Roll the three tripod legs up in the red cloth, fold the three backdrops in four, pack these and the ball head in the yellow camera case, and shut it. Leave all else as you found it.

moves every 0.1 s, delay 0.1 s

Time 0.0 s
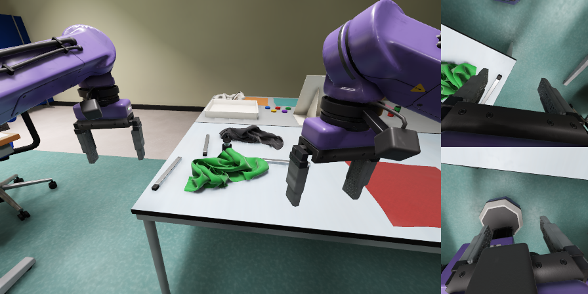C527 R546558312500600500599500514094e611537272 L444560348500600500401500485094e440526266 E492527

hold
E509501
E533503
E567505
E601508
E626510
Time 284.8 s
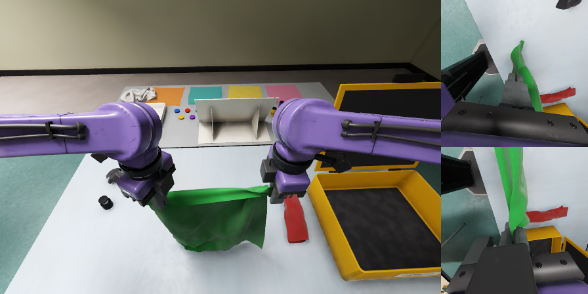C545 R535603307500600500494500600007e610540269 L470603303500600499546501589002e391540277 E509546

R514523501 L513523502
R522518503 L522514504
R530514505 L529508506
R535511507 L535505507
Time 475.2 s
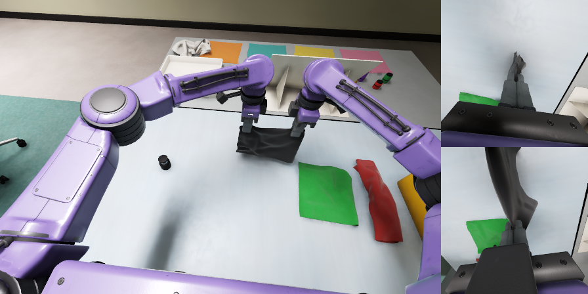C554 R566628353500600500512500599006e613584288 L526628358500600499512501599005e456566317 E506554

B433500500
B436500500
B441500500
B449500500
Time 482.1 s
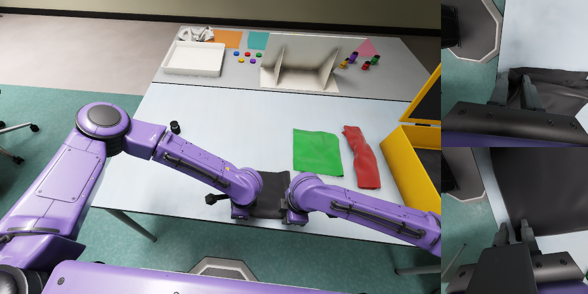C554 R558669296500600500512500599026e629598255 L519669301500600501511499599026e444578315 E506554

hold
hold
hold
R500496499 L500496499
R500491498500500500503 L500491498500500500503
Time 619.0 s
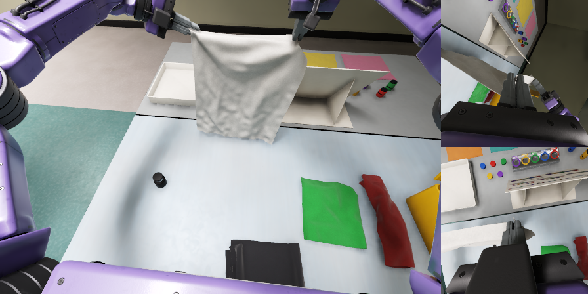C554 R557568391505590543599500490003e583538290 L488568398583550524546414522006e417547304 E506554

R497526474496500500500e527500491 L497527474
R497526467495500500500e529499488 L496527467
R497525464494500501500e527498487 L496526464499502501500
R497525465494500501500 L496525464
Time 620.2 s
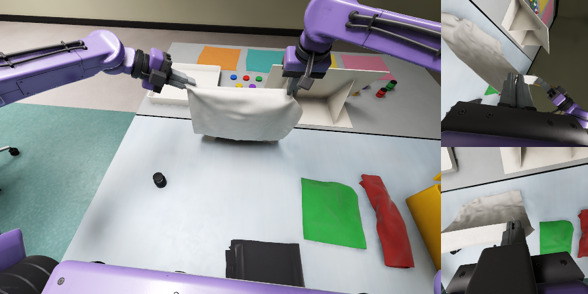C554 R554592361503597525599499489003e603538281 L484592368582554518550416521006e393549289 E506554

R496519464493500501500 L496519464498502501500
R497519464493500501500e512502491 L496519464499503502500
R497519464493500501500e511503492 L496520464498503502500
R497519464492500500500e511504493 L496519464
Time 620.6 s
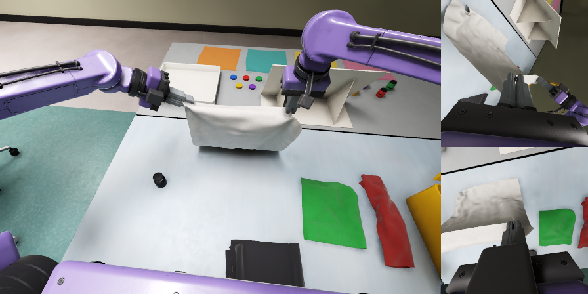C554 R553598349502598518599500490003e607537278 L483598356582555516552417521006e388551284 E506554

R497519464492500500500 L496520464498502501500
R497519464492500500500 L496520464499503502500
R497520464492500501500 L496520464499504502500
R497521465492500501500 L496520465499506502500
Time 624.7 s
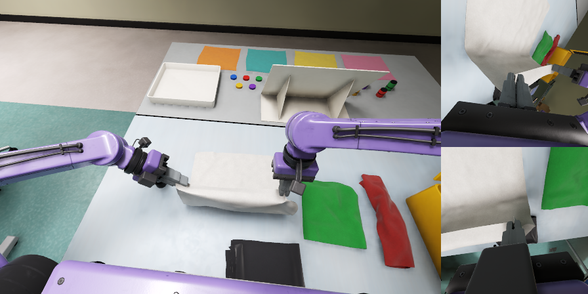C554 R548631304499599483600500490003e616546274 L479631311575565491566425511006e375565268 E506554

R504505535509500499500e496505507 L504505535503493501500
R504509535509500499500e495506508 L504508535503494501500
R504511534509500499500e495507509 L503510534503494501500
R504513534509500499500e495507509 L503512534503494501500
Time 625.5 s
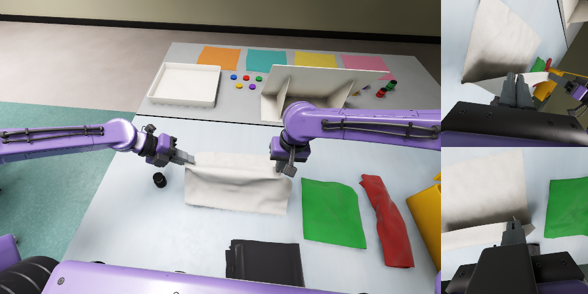C554 R550637326501600502600499490003e613550280 L481637332574567505566426516006e384560282 E506554

R503516530507500499500 L503516530502495501500
R504517529506500500500 L503517529502496501500
R503519528505500500500e494515510 L502518528502496502500
R503520527505500500500 L503519527502496502500
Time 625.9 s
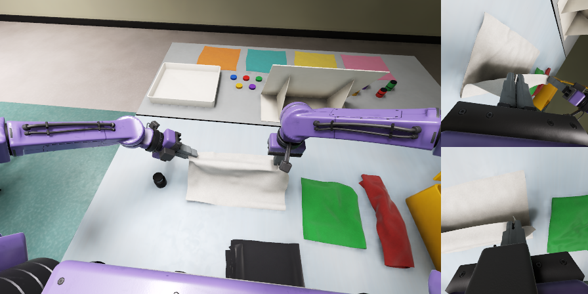C554 R551642336502600509600499490003e610553283 L482642342573568511566427518006e388562288 E506554

R503521527 L503520526
R503521526504500500500 L503520525502497502500
R503522525504500499500 L502521524501497502500
R503523524504500499500 L501522523502497502500
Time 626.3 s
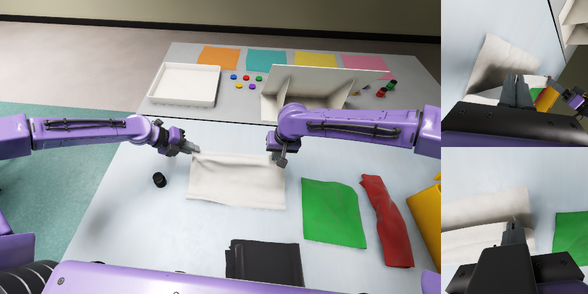C554 R552649344502599513600499490003e608558287 L483648350571569514566428519006e393565294 E506554

R503523522 L501522522502498502500
R503523520502500500500e492519509 L501522520502500502500
R502522518 L502521517
R502519515 L501519514501501502500
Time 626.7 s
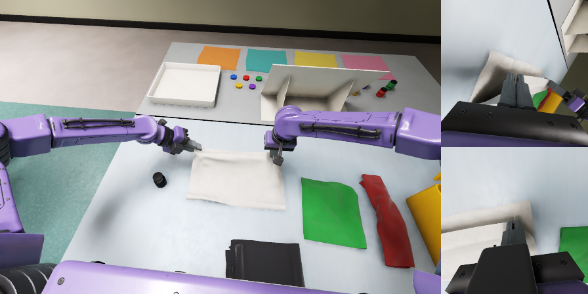C554 R553656352503599516599499490003e604562290 L484655358569570517568429519006e397570299 E506554

R501516512 L501515511
R500511508 L500511508501501501500
R500507505 L500507505
R500504503
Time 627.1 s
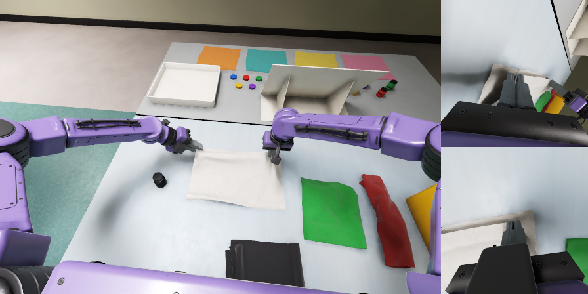C554 R554662356502599517599499490003e602567293 L484661362568571517569430518006e401574301 E506554

hold
L500500500
hold
hold
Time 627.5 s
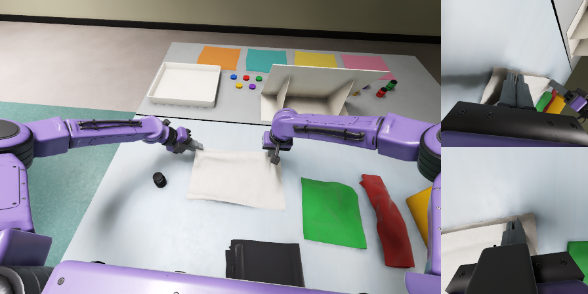C554 R554663357502599517599499490003e601568293 L484662362568571517569430517006e401575302 E506554

hold
hold
hold
hold
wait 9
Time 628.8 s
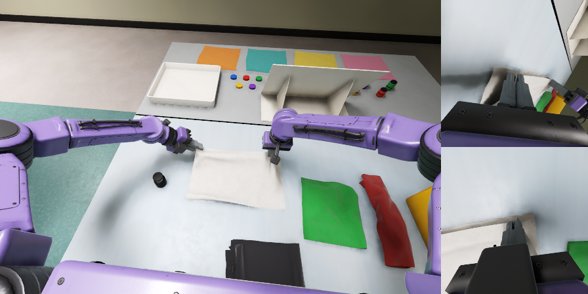C554 R554663357502599517599499490003e601568293 L484662362568571517569430517006e401575302 E506554

hold
hold
hold
hold
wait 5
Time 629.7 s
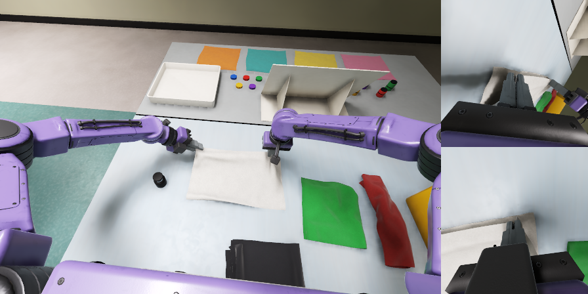C554 R554663357502599517599499490003e601568293 L484662362568571517569430517006e401575302 E506554

hold
hold
hold
hold
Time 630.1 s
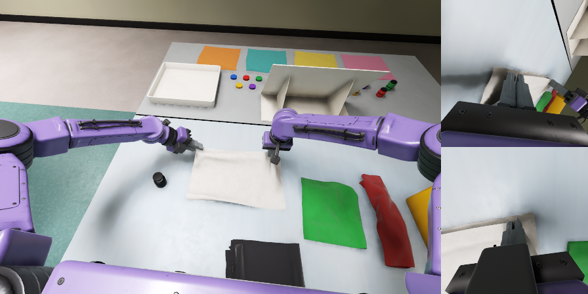C554 R554663357502599517599499490003e601568293 L484662362568571517569430517006e401575302 E506554

hold
hold
hold
hold
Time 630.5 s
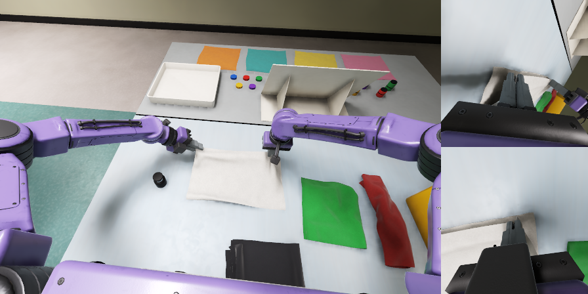C554 R554663357502599517599499490003e601568293 L484662362568571517569430517006e401575302 E506554

hold
hold
hold
hold
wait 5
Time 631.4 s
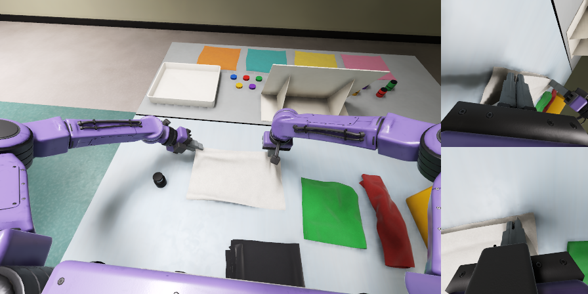C554 R554663357502599517599499490003e601568293 L484662362568571517569430517006e401575302 E506554

hold
hold
hold
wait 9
R500501500500500499500 L500501500
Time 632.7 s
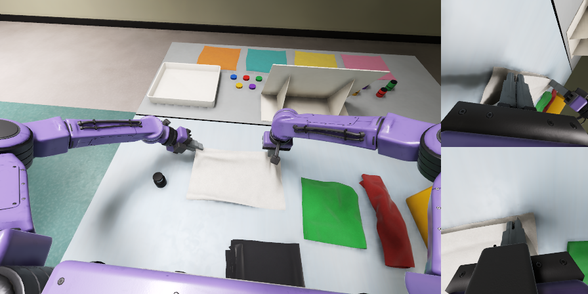C554 R554663357502599517599499490003e601568293 L484662362568571517569430517006e401575302 E506554

R500502500499500497500 L500502500
R501505500498500493500 L501503500
R501507500496501490500 L502505499
R501509501495501488500 L502506499501499500500
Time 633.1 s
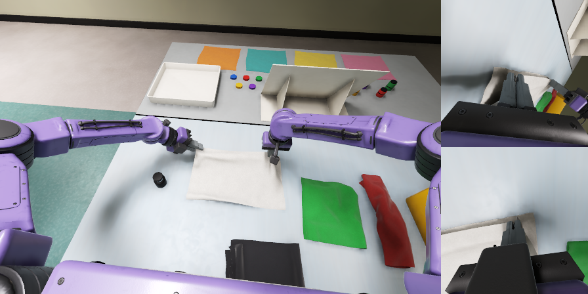C554 R554664357505599516599497490003e600568294 L484662362568571517569430517006e401575302 E506554

R501509501495502487500 L502506499e499509499
R501508501495502487500 L502506499e499509499
R502506501495501489500 L501505500e499509499
R501506501495501496500 L500505500e501504500
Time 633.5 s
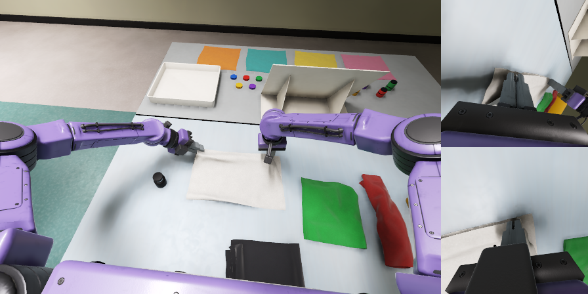C554 R554667357519598510598483489003e591569298 L485664362568571518569430517006e401577302 E506554

R499506501496500504500e502511500 L500505500
R499506501496500510500 L500504500
R499506501497500513500 L500504499
R499504501497500514500 L500503500
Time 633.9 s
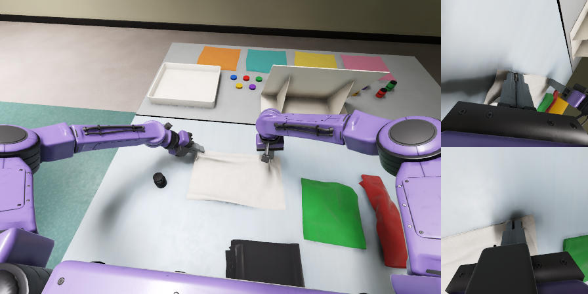C554 R554669357519598505598482490003e589572299 L485666362568571518569430517006e402579302 E506554

R499504501497500514500 L499503500
R499502501497500511500
R500501501498500508500
R500500500499500505500 L500500500
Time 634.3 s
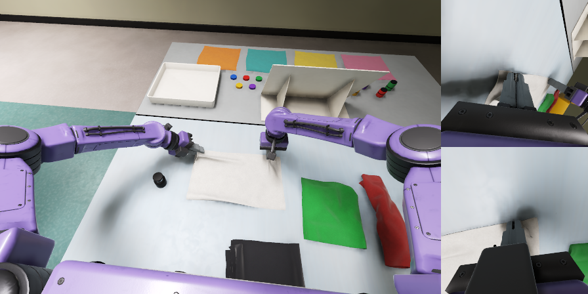C554 R554670358504600502599496490003e594575297 L485667362568571518569430517006e401580301 E506554

hold
hold
R499500500
L500500500
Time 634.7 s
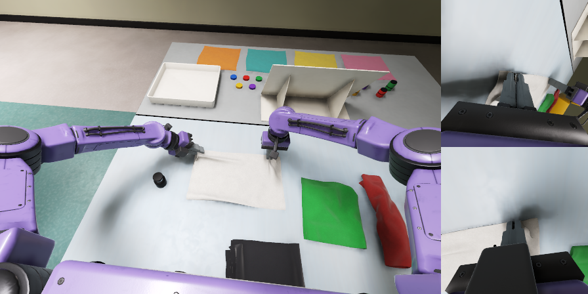C554 R554670358500600501599500490003e595576296 L485667362568571518569430517006e401580302 E506554

hold
R500500500
hold
R500500500500500500506 L500500500500500500509
R501500500 L500499500
R503501499500500500508 L500499500500500500510
R505501499 L500498500500500500504
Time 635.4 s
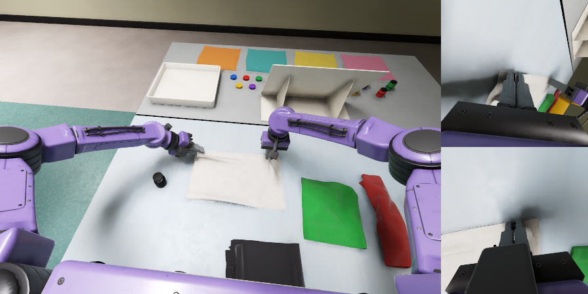C554 R554670358500600501599500490007e595576296 L485667362568571518569430517007e401580302 E506554

R505501499500500500506
R505501500 L500498500500500500505
R505501500500500500504 L500498500500500500506
R505501500 L499497500
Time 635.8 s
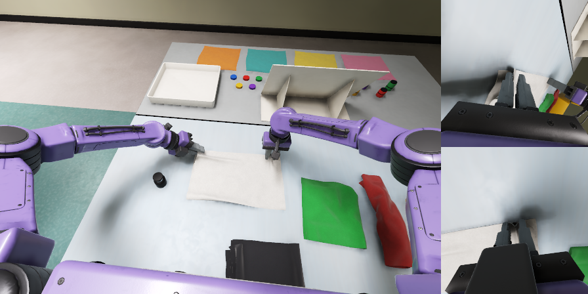C554 R555671358500600501600500490019e596576296 L485667362568571518569430517015e401580302 E506554

R505500499500500500505
R504500499 L498498499
R504500499500500500504 L497498498
R503500500 L495497498
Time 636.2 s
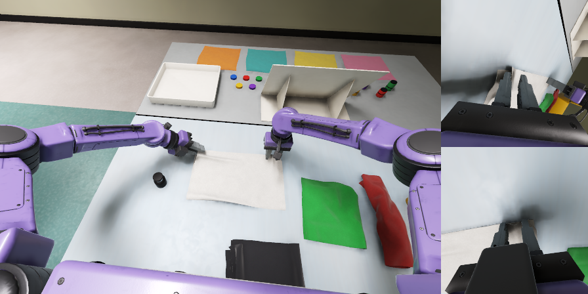C554 R557671358500600501600500490028e597576296 L485666362568571518569430517017e401579301 E506554

R503500500500500500504 L493497498
R503500500 L491497498
R503501499500500500504 L490498498
R503501499 L489497498
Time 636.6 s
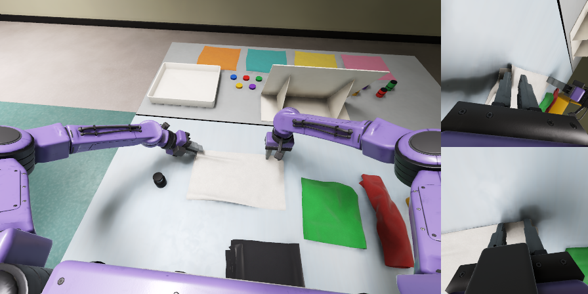C554 R558671358500600501600500490036e598576295 L483665362568571518569430517017e399579300 E506554

R503500499 L489497498
L492498498
hold
hold
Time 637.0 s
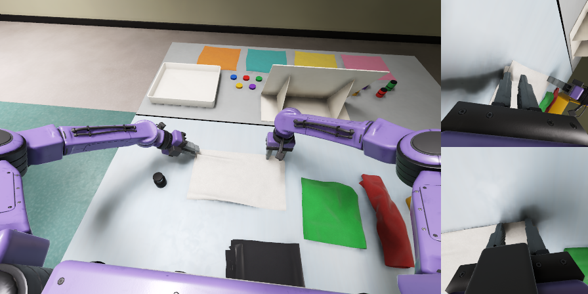C554 R559671357500600501600500490040e598576295 L479664361568571518569430517017e397578298 E506554

hold
R501498500 L498498499500500500503
R501494500500500500504 L496495499500500500506
R501488500e504495498 L492491498
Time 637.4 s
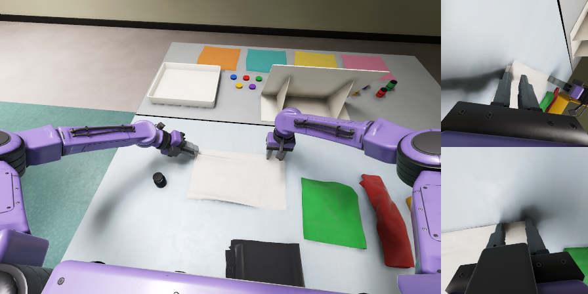C554 R559671357500600501600500490040e598575295 L479664361568571518569430517018e397578298 E506554

R501482499e507494497 L488488498500500500503
R501478499 L485485497
R501476499500500500505 L483484497500500500503
R501475499 L484484496
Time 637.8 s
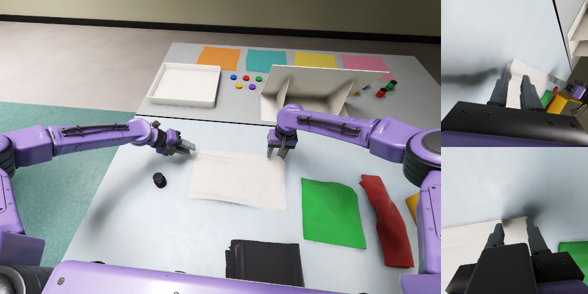C554 R559665357500600501600500490049e600574294 L475661360568571518569430517029e394576296 E506554

R502477499 L484485497
R501481500 L487488497
R501487499 L491490498
R501492500
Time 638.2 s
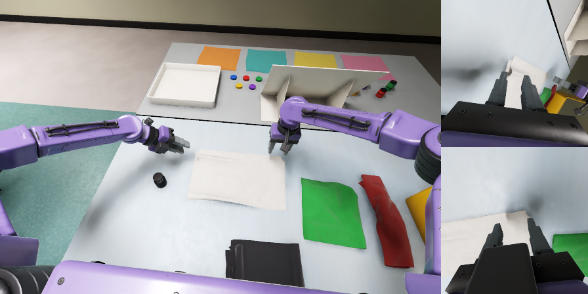C554 R559658357500600501600500490049e602569293 L470656359568571518569430517029e390574292 E506554

hold
hold
hold
R498499497500500500503 L502499500500501501503
R496499493500500500504 L507498500500502503508
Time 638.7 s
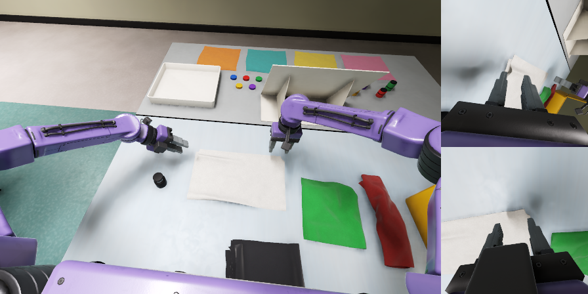C554 R560657357500600500600500490049e602568293 L469655359568571518569430517029e389573291 E506554

R493498485 L515495500499503506500
R490497477500500500503e508492494 L524493500499504509507
R485496470e509491493 L531492500498505512500
R481496466500500500504e509492493 L535492500499507515506
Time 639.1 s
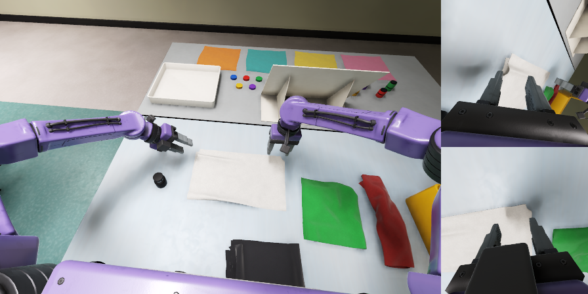C554 R558657354500600501600500490056e604567292 L472654359566574516572432516044e393570294 E506554

R479497465 L537493499499507516500
R477498465 L537495499499508516506
R476499466499500500500 L538498499498507516500
R474500467499500500504 L538499499498507516503
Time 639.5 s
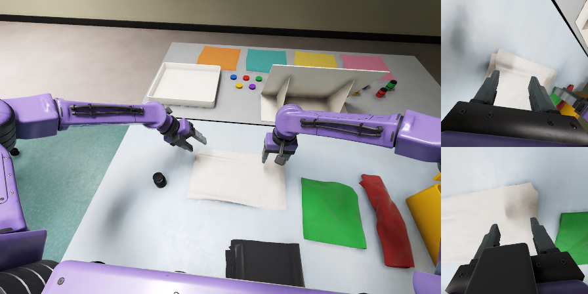C554 R551655342500600501599500490060e606563290 L485652359553584510584446510056e406560303 E506554

R471501468e492494504 L539501499499507517500
R468502468e489496506 L541503499499507517504
R464503468e484498509 L543505499499506517500
R461504468500500500504e479496511 L544507499499506517503
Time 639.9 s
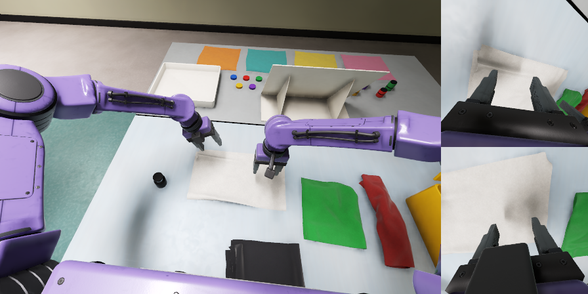C554 R542655332500600500599500490064e604561290 L497652358537593504593463504063e425554310 E506554

R460506470e477498512 L543509498500506517500
R461508473 L540510498500506517503
R464510476 L536512498500506517500
R469511480 L531514498499506516500
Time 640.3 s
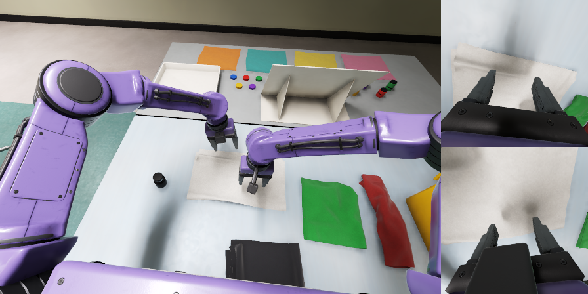C554 R531657323501600500599499490068e596560294 L510654358521598501598479499069e447555312 E506554

R476514485 L525518499499505513500
R482518490500500501503 L520521499500504510500
R488523494e487517507 L514527499500503506500
R492525497e490519506 L510530499
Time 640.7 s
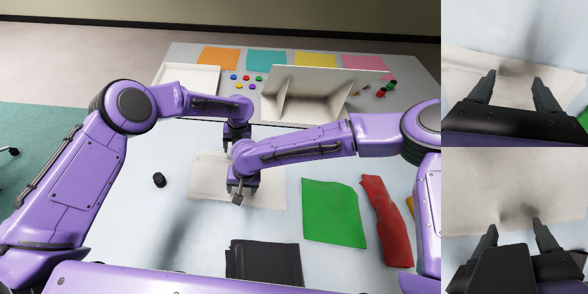C554 R521661316501600500599499490071e589561298 L520660358502600499600498492069e463563311 E506554

R496522498e494516504 L506527500
R498516499500500500500e495512503 L504520500501501499500
L502511500501501499500
hold
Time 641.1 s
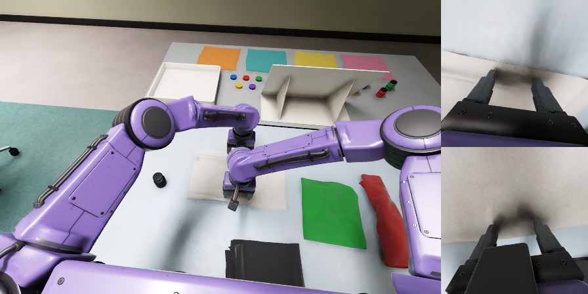C554 R519669315500600500599500490071e586566299 L523669357500600499600500490069e468571310 E506554

R500501500
hold
hold
hold
hold
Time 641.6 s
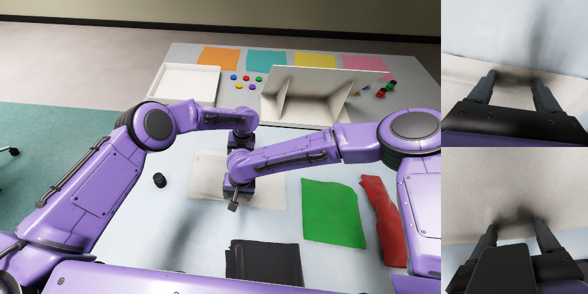C554 R519670315500600500599500490071e586568299 L523670358500600500599500489069e469572310 E506554

L500501500
R500501500 L500502500
R500503500 L500503500
R500504500 L500504500
R500504499 L500504500
R500503499500500500497 L500504500
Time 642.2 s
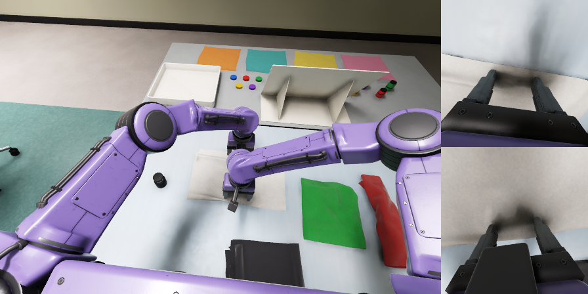C554 R519671315500600500599500490071e586568300 L523671358500600500599500489069e469573310 E506554

R500503500 L500504500
R500503500 L500504500
R500503500500500500495 L500504500500500500495
hold
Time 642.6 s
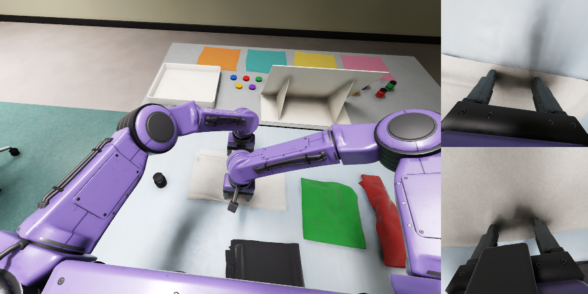C554 R519672316500600500599500490068e585568300 L523672358500600500599500489069e469573311 E506554

L500503500499500500497
R500502501
R500503501500500500493 L500503500499500500495
hold
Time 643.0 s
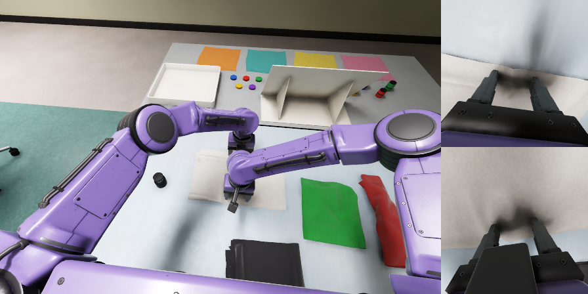C554 R519672316500600500599500490063e585569300 L523672358500600500599500489061e469574311 E506554

hold
hold
R500502501499500500493 L499503500500500500493
hold
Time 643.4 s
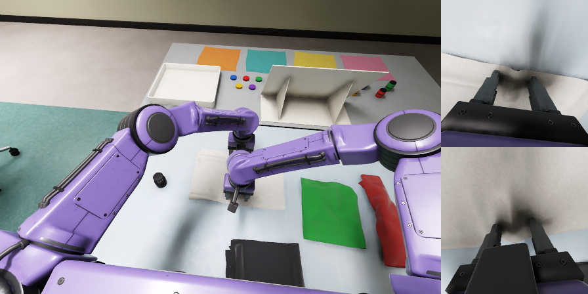C554 R519672316500600500599500490049e585569300 L523672358500600500599500490049e469574311 E506554

hold
R501503500
L500504500
hold
L500503500
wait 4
L499504500
hold
L499503500
hold
R500503501500500499500
hold
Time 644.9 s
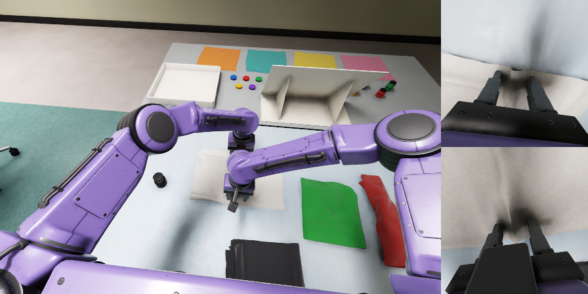C554 R519672316500600500599500490049e586569300 L523672358500600500599500489049e469573311 E506554

hold
R501503500 L500504500
hold
R501503500500500500493 L500503500499500500493
hold
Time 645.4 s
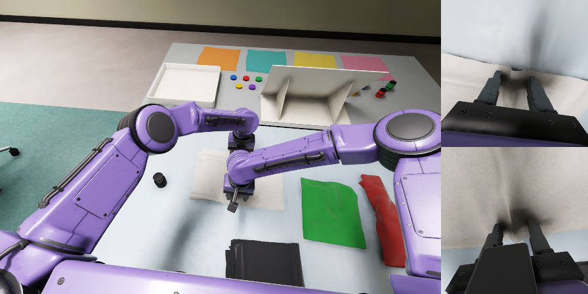C554 R519672316500600500599500490048e585569300 L523672358500600500599500490049e469574311 E506554

L499504500
L499504500500500500504
hold
L499503500
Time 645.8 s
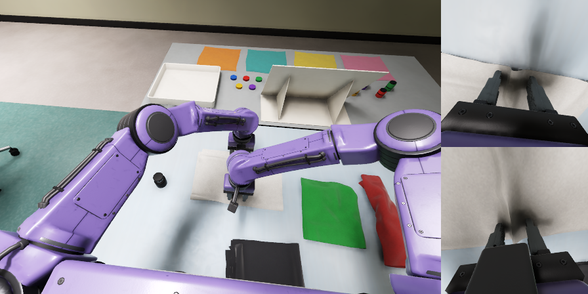C554 R519672316500600500599500490042e585569300 L523672358500600500599500489044e469574311 E506554

L500503500499500500497
hold
hold
L500504500
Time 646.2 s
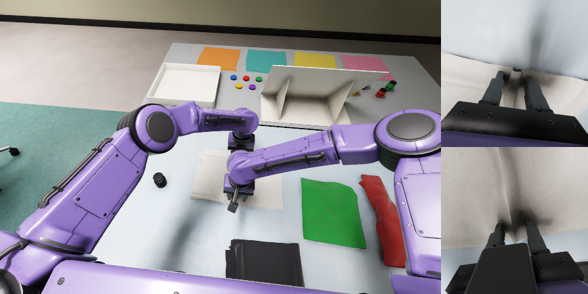C554 R519672316500600500599500490042e585568300 L523672358500600500599500490041e469573311 E506554

R501503501500500500493 L500504500500500500495
hold
L500503500500500500497
hold
